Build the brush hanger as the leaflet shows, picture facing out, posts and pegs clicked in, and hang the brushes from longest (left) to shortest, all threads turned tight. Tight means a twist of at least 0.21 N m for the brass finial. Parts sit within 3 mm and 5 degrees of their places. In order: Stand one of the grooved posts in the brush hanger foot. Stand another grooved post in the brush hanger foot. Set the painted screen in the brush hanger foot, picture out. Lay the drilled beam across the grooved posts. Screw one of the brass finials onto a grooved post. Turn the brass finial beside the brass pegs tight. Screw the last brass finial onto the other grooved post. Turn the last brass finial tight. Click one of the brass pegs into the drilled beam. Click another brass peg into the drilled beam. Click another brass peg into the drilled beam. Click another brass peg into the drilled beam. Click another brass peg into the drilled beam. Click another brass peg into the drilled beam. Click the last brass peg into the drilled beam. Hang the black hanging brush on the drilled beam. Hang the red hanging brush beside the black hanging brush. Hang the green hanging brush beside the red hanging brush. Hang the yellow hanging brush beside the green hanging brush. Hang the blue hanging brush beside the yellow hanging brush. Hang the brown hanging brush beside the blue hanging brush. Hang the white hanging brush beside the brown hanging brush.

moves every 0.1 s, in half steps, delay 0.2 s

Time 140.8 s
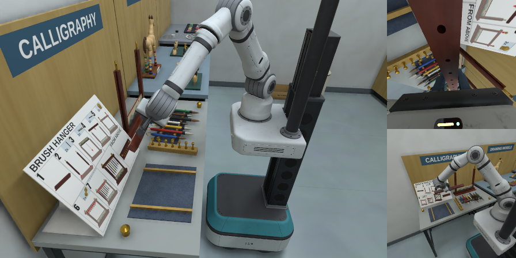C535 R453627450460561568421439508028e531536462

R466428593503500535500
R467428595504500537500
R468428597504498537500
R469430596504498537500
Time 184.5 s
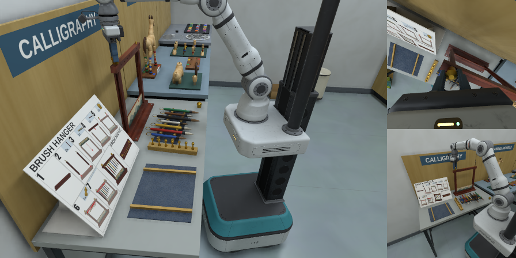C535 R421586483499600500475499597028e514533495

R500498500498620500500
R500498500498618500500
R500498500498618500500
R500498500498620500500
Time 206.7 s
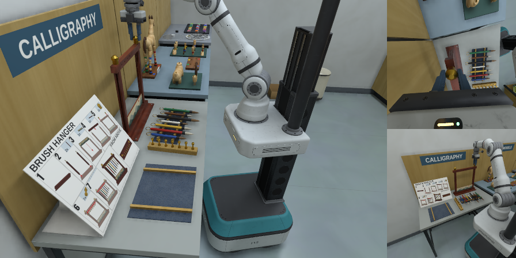C535 R427586557500600500591500459028e513537524

R500506502500620500500
R500506502500620500500
R500506502500620500500
R500506502500596500500
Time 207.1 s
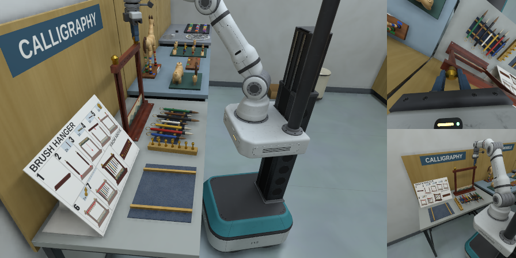C535 R427586558499600500532500405028e513537524

R502504500500552500500
R502504500500518500500
hold
hold
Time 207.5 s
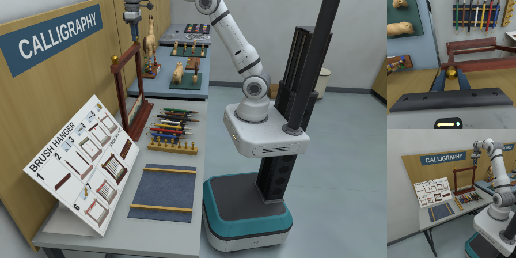C535 R427586558499600500489500401028e514537524

R500506500500500498510
R500506500500500498508
hold
hold
hold
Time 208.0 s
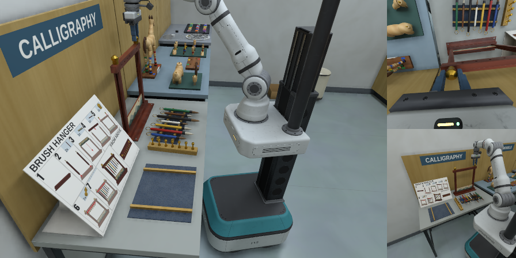C535 R427586558499600500489500401028e513537524

hold
hold
R502498500
R502498502500492500500
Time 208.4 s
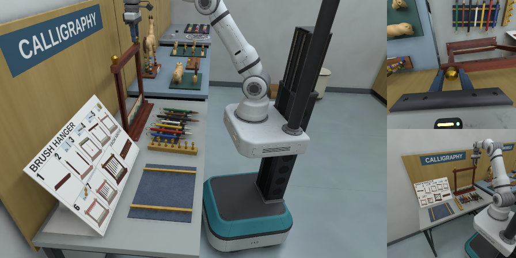C535 R427586558500600500489500401036e513537524

R500500502500454500500
R500500500500412500500
R500500500500388500500
R500498500500382500500
R500500500500382500500
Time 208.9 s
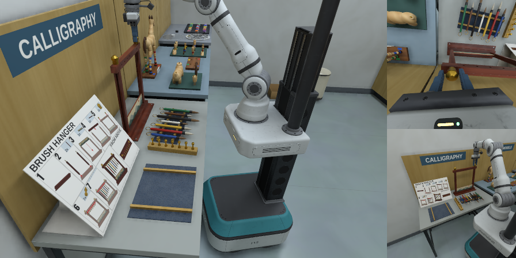C535 R427586558500600500528500404036e513537524

R500500500500380500500
R502500500500380500500
R502498500500380500500
R500500500500382500500
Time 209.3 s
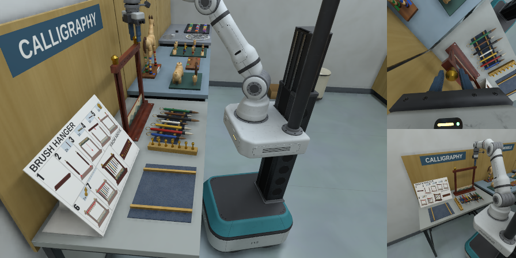C535 R427586558500600500589500455036e513537524

R500500500500382500500
R500500500500382500500
R500498500500380500500
R500500500500380500500
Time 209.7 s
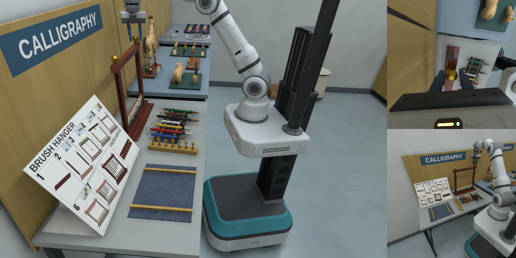C535 R427586558500600500594500535036e514537524

R500500500500380500500
R502500500500382500500
R500498500500382500500
R500500500500382500500
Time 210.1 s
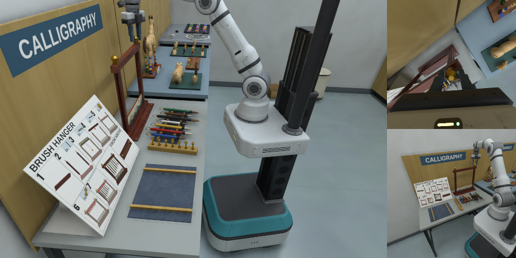C535 R427586558499600500528500596036e513537524

R500500500500380500500
R502500500502380500500
R500500500502380500500
R500500500500382500500
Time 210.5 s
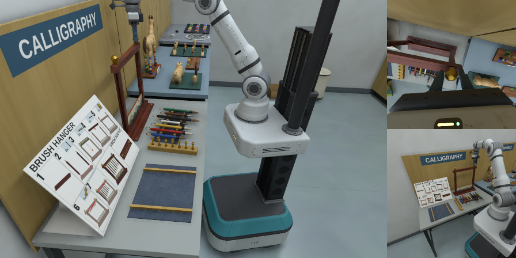C535 R427586558500600500458500591036e513537524

R500500500500382500500
R502500500500382500500
R500498500500380500500
R500500500500380500500
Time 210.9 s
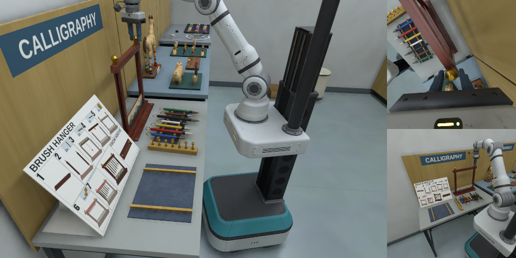C535 R427586558500600500402500521036e513537524

R500500500500380500500
R502500500500382502500
R500498500500390502500
R500500500500426500500
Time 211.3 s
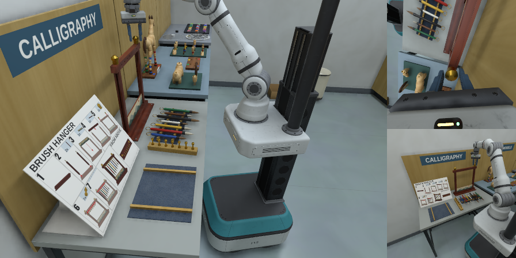C535 R427586558500600500413500451036e513537524

hold
R500500500
hold
hold
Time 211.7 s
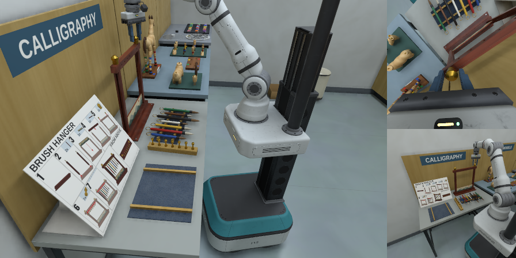C535 R427586558500600500441500419036e513537524

hold
R500500500500500500463
hold
hold
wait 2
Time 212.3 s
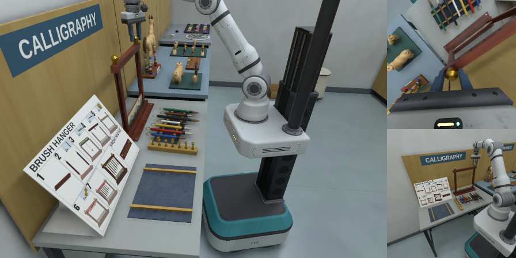C535 R427586558500600500441500419029e513537524

hold
R500500500500508500500
R500500500500546500500
R500500500500588500500
R500500500500612500500
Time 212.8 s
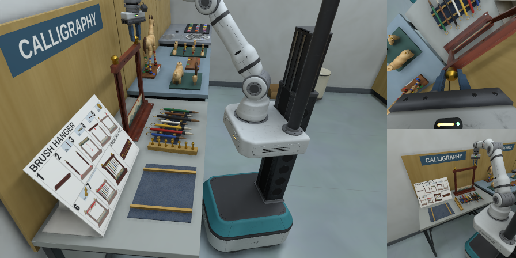C535 R427586558500600500432500427028e513537524

R500500500500618500500
R500500500500620500500
R500500500500620500500
R500500500500618500500
